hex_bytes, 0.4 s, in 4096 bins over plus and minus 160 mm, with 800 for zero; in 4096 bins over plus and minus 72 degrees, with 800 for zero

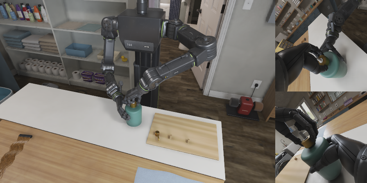R -36 677 690, 89 24 -39, -40 0 -91, 81, tips 12 -9 104, 18 91 103, 3 88 106, -10 88 102, -24 82 88. L -30 621 687, 2 100 -1, 99 -2 -14, 29, tips 13 -20 104, 20 -61 105, 5 -61 105, -8 -34 49, -18 -34 44. Base. Camera 755, -1 62 79, 100 1 0

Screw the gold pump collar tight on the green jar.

8008008008008008001FF8008008008008008008008008008008008008008008007F980380B7F37FC4FC9277FB8788128047A08117FB7A980A800800800800800800800800800
